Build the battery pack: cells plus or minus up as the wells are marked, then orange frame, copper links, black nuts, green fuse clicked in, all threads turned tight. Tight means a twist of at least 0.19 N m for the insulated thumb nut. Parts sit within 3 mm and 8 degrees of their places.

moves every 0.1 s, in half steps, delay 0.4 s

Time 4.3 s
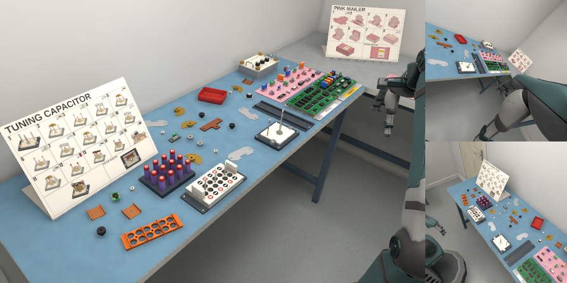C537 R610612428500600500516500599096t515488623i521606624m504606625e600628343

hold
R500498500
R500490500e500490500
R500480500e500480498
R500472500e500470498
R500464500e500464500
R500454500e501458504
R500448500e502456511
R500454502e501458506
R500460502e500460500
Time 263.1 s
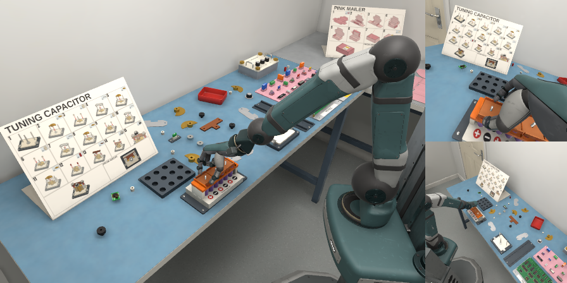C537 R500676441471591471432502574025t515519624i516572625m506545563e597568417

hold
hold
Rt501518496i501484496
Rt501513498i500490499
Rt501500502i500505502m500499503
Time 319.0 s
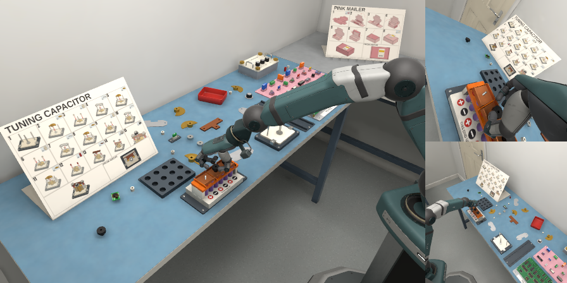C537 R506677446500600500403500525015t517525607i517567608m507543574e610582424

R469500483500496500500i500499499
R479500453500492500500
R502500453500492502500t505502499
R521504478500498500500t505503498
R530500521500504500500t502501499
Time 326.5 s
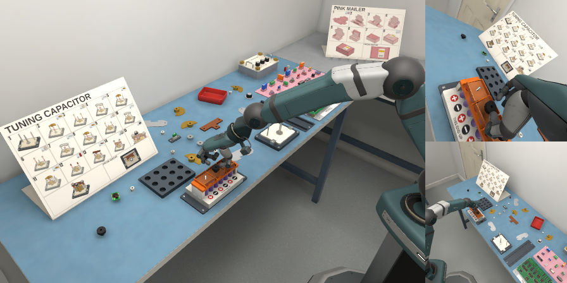C537 R506676450500600500404500527016t514524607i517567608m507543574e610583425

hold
Ri500499500
R503500505
R510500529500506500500
R511500552500510500500
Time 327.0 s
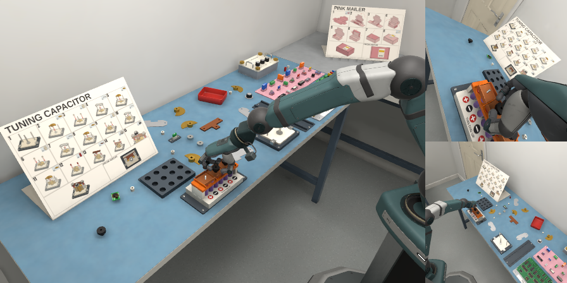C537 R508677445500600500403500524013t518527606i517568608m507543574e612581423

R501500545500508500500
R484500519
R476502480500496500500
R481500453500490500500
R497500456500492500500
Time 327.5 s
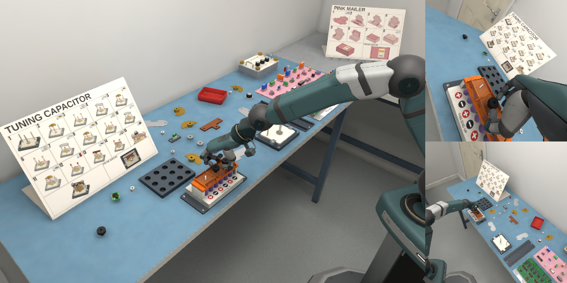C537 R509677452500600500404500528013t518527606i517568608m507543574e612581425

R514502483
R524500522500504500500
R521498547500510500500
R501502543
R484502519
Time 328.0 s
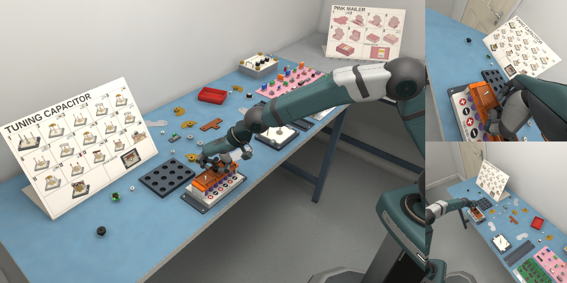C537 R507677446500600500403500524013t517527606i517567608m507543574e610582424

R476500480500496500500
R481498453500492500500
R497500456500492500500
R514502481500498500500
R524500522500504500500
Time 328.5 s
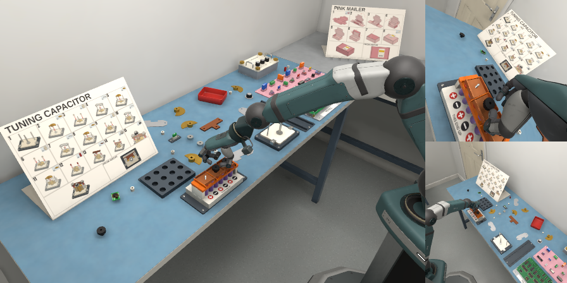C537 R507677452500600500404500528014t516526606i517567608m507543574e611582426

R519498543500508500500
R499502514500502500500
R483502474500494500500
R486500481500496500500
R499500512500504500500
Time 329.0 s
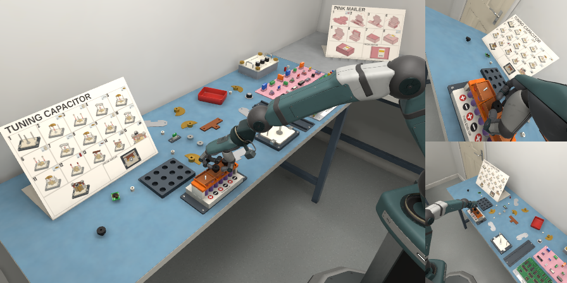C537 R509676448500600500403500526014t518527606i517569609m507543574e612581424

R506498520
hold
hold
hold
Rt500505500i501495500
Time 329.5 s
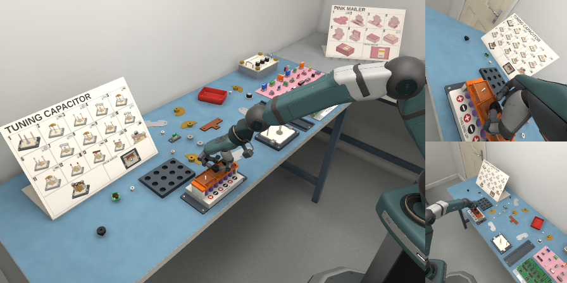C537 R508677449500600500404500527013t518527606i517567608m507543574e611582424

hold
Ri501495500
Rt500500499i500498499
Rt500504498i500495497m500500498
Rt500507497i501492496m500500497
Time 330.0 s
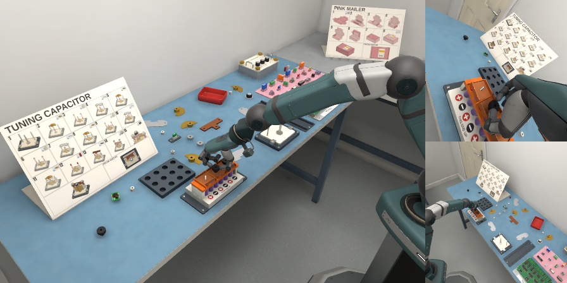C537 R508677449500600500404500527010t518529606i518565608m507543574e611582425

Ri501493497m500500497
Rt501509496i502491496m500500497
Rm500500497
Rm500500497
Rm500500497
hold
Rm500500497
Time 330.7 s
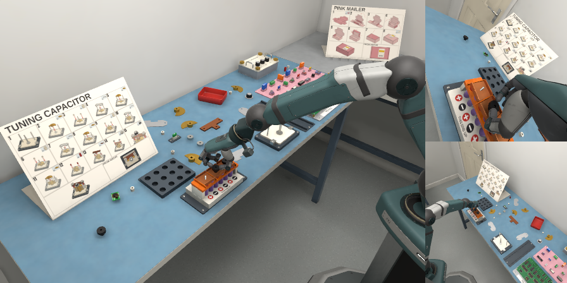C537 R508676449500600500404500527010t518529607i518564608m507543570e611581425

hold
hold
Rm500501498
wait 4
Rt501505498i501496498m500500501
Rt500498500i500504500m500500502
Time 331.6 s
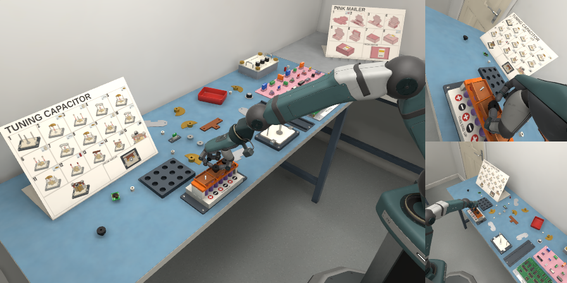C537 R508676449500600500404500527010t518529607i518564608m507544563e611581425

Rt499497500i501505500m500500503
Rt494498500i505504500m500500503
Rt490500500i510500500m500500503
Rt488502500i512496500
Rt491504500i508495500m500500502
Rt497506499i501493499
Rt504510498i495490497
Rt507512497i493488496
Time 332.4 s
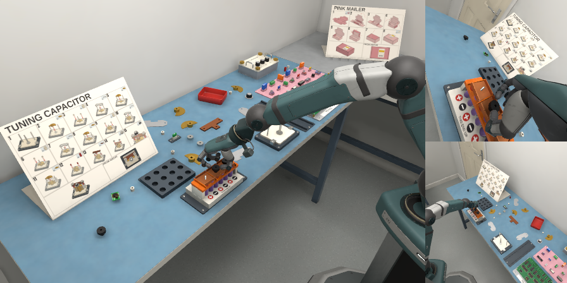C537 R508677449500600500404500527014t513527606i523568608m507544567e611582424

Rt508508498i495492497m500500501
Rt508507497
Rt509507496i495493495
Rt510507496i495493495
Rt511507496i494493495
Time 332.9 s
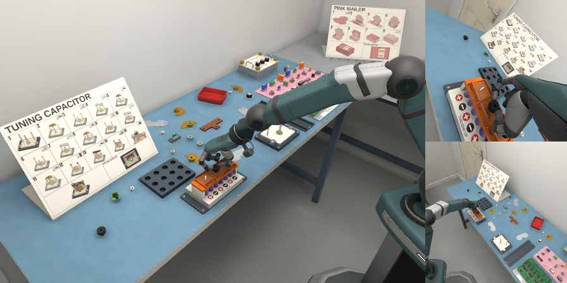C537 R508676449500600500404500527003t506534606i529560608m507544569e611581424

Rt511507495i494493495
Rt511508495i494492495
hold
Rt509509495i498490495
Rt505497499i498501499
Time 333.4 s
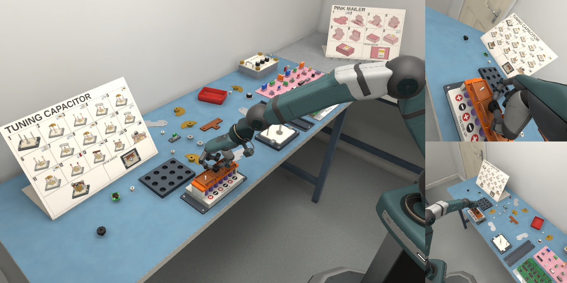C537 R508676449500600500404500527005t509533607i526562609m507544570e611581424

Rt504496499i498504499m500500501
R500502502t502496499i499505499
Rt497497500i503504500
Rt491500500i509501500
Rt486502500i512497500
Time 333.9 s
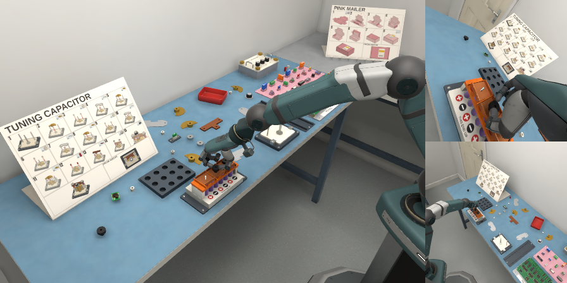C537 R508676449500600500404500526009t518530607i518564608m507544570e611581424

Rt487503500i510495500
Rt494505500i505494500
Rt502509499i498491498
Rt507512497i494489496
Rt509509498i494491497
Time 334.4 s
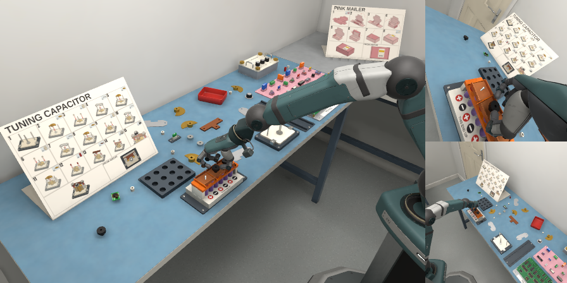C537 R508677449500600500404500527013t511528606i526568608m507544570e611582424

hold
Rt509508496i495493496
Rt510507496
Rt511507495i494493495
Rt512508495i494493495
